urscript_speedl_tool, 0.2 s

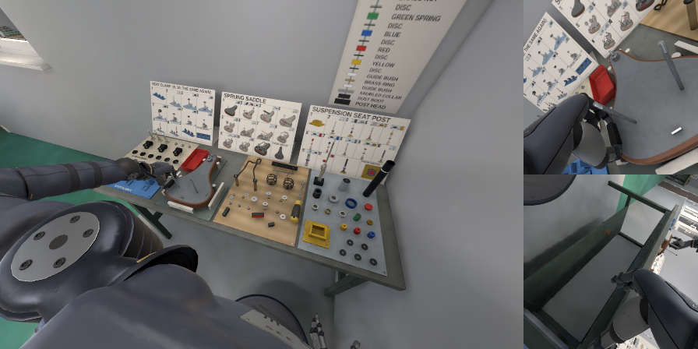R 233 742 -11, 52 30 80, -86 22 47, 96, tips 15 -12 123, 21 106 124, 4 106 125, -13 107 122, -28 104 102. L -398 594 476, -10 99 4, -31 1 -95, 23, tips 12 -20 124, 14 -72 125, 6 -45 63, -10 -43 56, -22 -42 51. Head 32 49. Camera 1445, 0 75 66, 100 0 0

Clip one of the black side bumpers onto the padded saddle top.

speedl(in_tool([0.000, 0.000, 0.000, 0.00, 0.00, 0.00]), a=5) # right
rq_move(0) # right
set_thumb([0.000, 0.000, 0.000]) # right
set_index([0.000, 0.000, 0.000]) # right
set_middle([0.000, 0.000, 0.000]) # right
set_ring([0.000, 0.000, 0.000]) # right
set_little([0.000, 0.000, 0.000]) # right
speedl(in_tool([-0.001, 0.001, 0.000, 0.00, 0.00, 0.00]), a=5) # left
rq_move(184) # left
set_thumb([-0.001, 0.016, 0.000]) # left
set_index([0.000, -0.018, 0.001]) # left
set_middle([0.000, 0.000, 0.000]) # left
set_ring([0.000, 0.000, 0.000]) # left
set_little([0.000, 0.000, 0.000]) # left
set_head([0.00, 0.00])
